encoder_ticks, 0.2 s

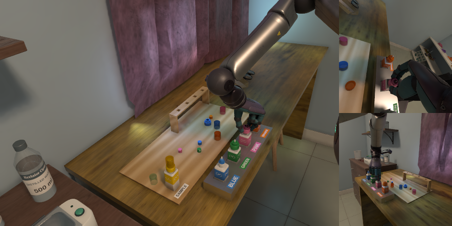R joints 39 79 62 110 96 -97 6, 401 -44 106, 0 0 -100, -50 -87 0, 19, tips 14 28 124, 24 62 125, 6 62 125, -10 43 56, -22 42 51. Torso joints 762. Base. Camera 157 647 635, 54 -65 -54, -81 -59 -9
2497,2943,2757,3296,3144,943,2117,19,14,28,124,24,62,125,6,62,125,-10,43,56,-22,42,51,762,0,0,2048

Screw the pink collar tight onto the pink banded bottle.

2530,2966,2769,3187,3329,963,2341,5,16,43,121,23,58,124,6,54,122,-10,43,56,-21,41,51,762,0,0,2048
